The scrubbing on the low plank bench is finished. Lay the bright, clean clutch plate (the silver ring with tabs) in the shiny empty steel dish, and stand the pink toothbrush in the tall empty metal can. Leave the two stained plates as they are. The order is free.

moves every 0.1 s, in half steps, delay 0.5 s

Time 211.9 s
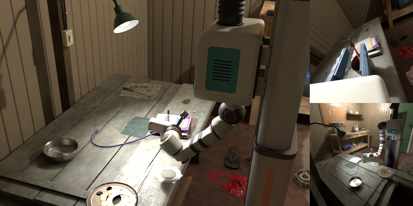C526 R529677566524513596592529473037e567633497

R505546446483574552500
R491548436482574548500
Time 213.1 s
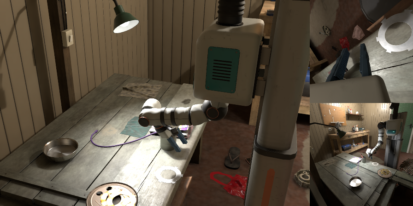C526 R524700531548586483432525431037e552633506

R475530478487514504500
R491524492
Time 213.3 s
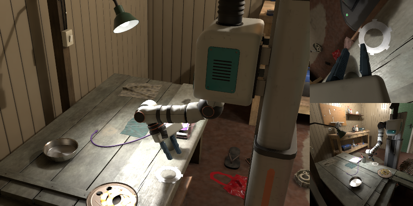C526 R513703518534583457414509449037e549633508

R498514498
hold
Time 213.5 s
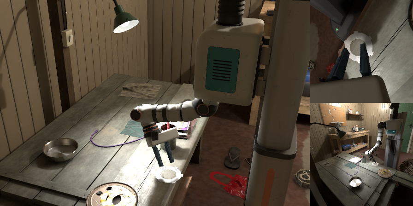C526 R507706512527579444409503459037e544632510

hold
R498502500
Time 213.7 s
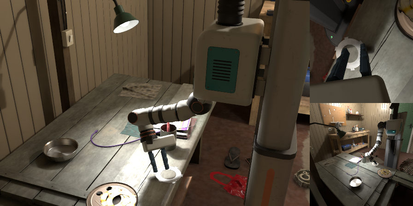C526 R505708510524577441407500463037e540631512

R496504499
R494506499500502500500
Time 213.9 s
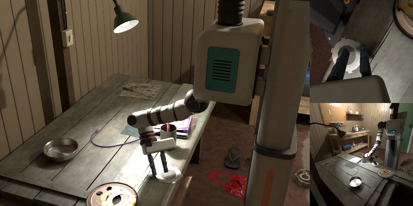C526 R505710510524577440407500463037e539630512

R494508499
R498508500
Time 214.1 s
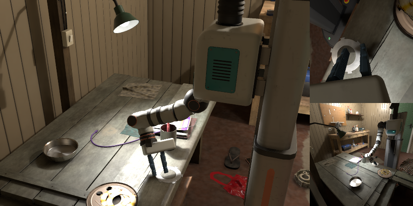C526 R505710510523577440407500463037e539630512

R500506500
R500506500
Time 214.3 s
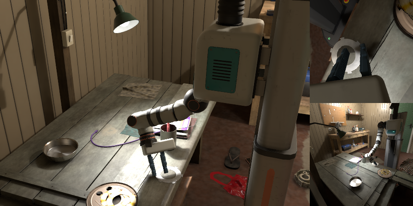C526 R504711510523577440407500463037e538630512

R500506500
R500506500
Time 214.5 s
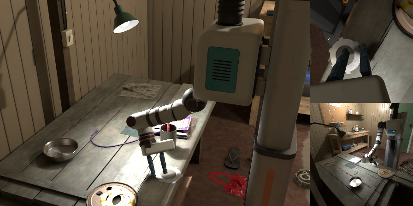C526 R503712510523577440407500464037e537629513

R500506500
hold
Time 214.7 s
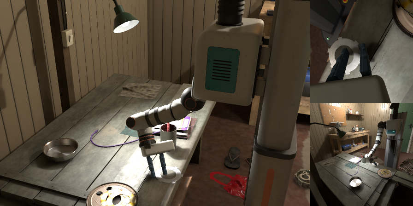C526 R503712510523577440407500464037e536629513

R500500500
hold
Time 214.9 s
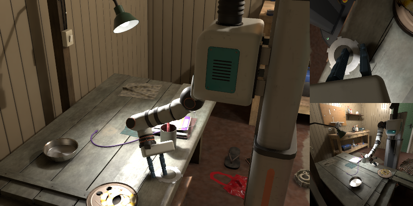C526 R504713510523577440407500464037e535628514

hold
hold
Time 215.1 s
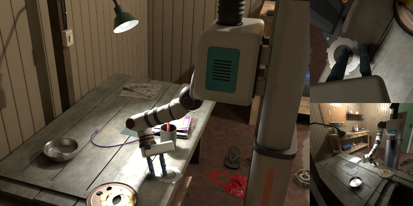C526 R504713510523576440407500464037e534628514

hold
hold
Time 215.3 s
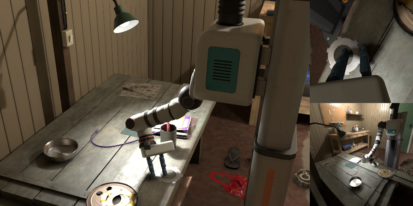C526 R503713510523577440407500464037e534628514

R504500501500500500488
R510500502500500500463
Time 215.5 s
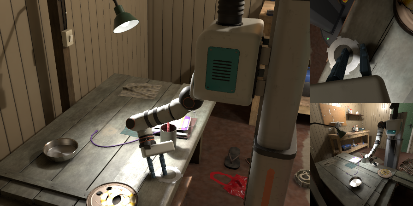C526 R504713510523577440407500464037e535628514

R508500501
hold
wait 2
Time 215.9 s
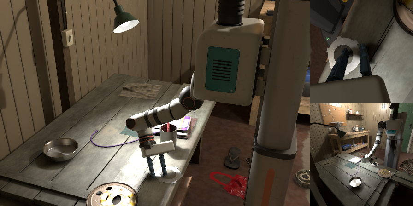C526 R504713510523577440407500464037e535628514

hold
R500498500
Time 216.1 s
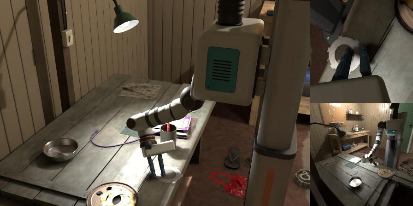C526 R505713510523577440407500464020e536629514

R500494500
R500488498
R500484498
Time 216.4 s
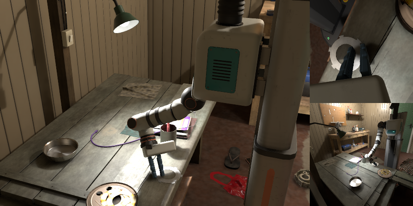C526 R505713510523577440407500464020e536629514

R502482498
R500480498
R500486498
